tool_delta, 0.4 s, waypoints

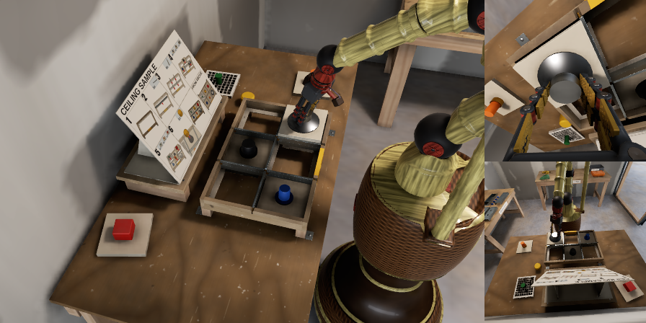R 187 1013 1105, -16 95 25, -72 6 -70, 53. Base. Camera 1978, -2 75 66, 100 2 0

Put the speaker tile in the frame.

R508496520494498502491 B500500500
